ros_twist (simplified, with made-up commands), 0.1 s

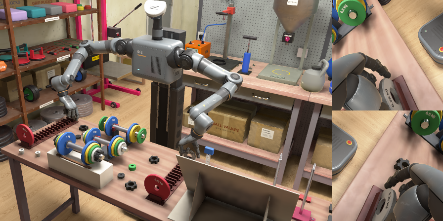R 423 -387 44, 0 -21 -98, 10 97 -21, 54, tips 17 -2 124, 28 94 125, 6 43 75, -13 40 67. L 403 429 47, -1 20 -98, -15 97 20, 53, tips 17 1 124, 28 -94 125, 6 -44 75, -13 -40 67. Base. Camera 1702 997 972, -79 -44 -43, -50 86 5

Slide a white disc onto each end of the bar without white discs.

right_twist: {linear: {x: 0.000, y: 0.000, z: 0.000}, angular: {x: 0.00, y: 0.00, z: 0.00}}
right_gripper: {position: 0.052}
right_thumb: {thumb_x: -0.001, thumb_y: 0.019, thumb_z: 0.000}
right_index: {index_x: 0.005, index_y: -0.023, index_z: 0.000}
right_middle: {middle_x: 0.000, middle_y: 0.000, middle_z: 0.000}
right_ring: {ring_x: 0.000, ring_y: 0.000, ring_z: 0.000}
left_twist: {linear: {x: 0.001, y: 0.010, z: -0.003}, angular: {x: 0.00, y: 0.00, z: 0.00}}
left_gripper: {position: 0.051}
left_thumb: {thumb_x: -0.001, thumb_y: -0.022, thumb_z: 0.000}
left_index: {index_x: -0.001, index_y: 0.031, index_z: 0.000}
left_middle: {middle_x: 0.000, middle_y: 0.000, middle_z: 0.000}
left_ring: {ring_x: 0.000, ring_y: 0.000, ring_z: 0.000}
cmd_vel: {linear: {x: 0.000, y: 0.000}, angular: {z: 0.00}}
